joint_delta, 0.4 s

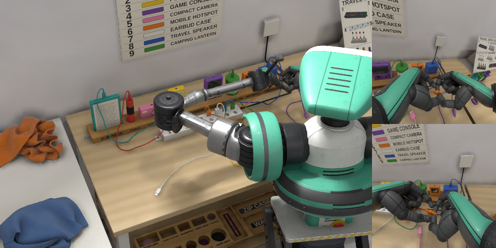R joints 75 49 -68 114 65 -46 70, 523 -1 139, -11 66 -75, 99 16 0, 0, tips 17 36 106, 20 54 107, 6 45 63, -10 43 56, -22 42 51. L joints 96 53 -89 126 42 -51 122, 519 9 164, 15 -73 -67, -97 -25 6, 12, tips 15 -28 124, 15 -66 125, 7 -43 74, -10 -41 66, -21 -39 59. Torso joints 199. Base. Camera -926 533 1324, 73 -9 -67, -12 -99 1

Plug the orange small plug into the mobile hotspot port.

R501499500500499499501501t501507497i500491495m500500500r500500500l500500500 L492495502509470482528499t500498500i500501500m499499500r500500500l500500499
